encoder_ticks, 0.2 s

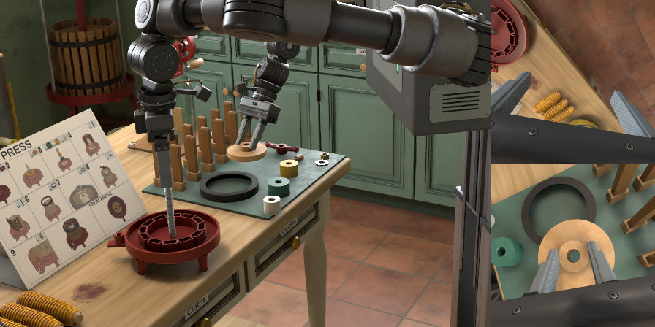R joints 68 90 -115 105 -14 6 -120, 377 -509 104, 44 36 -82, 64 -77 0, 39. L joints 110 14 -113 80 -75 23 155, 594 152 331, 0 0 -100, 0 100 0, 110. Torso joints 850. Base. Camera 574 1552 916, -8 -92 -39, -99 12 -6
2822,3067,738,3248,1890,2115,679,39,3303,2202,757,2955,1191,2306,3812,110,850,0,0,2048

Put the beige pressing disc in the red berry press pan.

2847,3044,783,3337,1830,2022,741,29,3303,2203,757,2956,1192,2305,3813,110,850,0,0,2048
